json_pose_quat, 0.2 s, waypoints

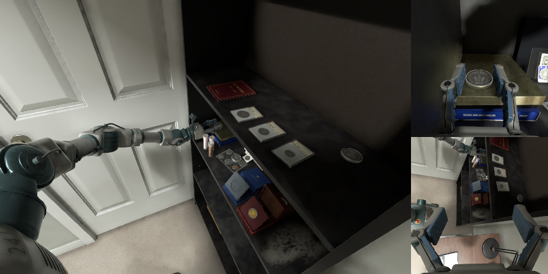R 349 -108 1384, 28 73 -63, 91 2 42, 96. L 639 590 828, 100 6 6, 6 -100 0, 43. Base. Camera 312 -106 1437, 26 69 -67, 94 -35 0
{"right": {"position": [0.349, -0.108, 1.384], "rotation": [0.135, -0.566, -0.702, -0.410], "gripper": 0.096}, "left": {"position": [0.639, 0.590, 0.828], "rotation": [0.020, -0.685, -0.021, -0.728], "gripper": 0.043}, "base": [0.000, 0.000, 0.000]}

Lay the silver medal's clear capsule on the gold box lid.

{"right": {"position": [0.348, -0.108, 1.384]}, "left": {"position": [0.638, 0.589, 0.828], "gripper": 0.049}}
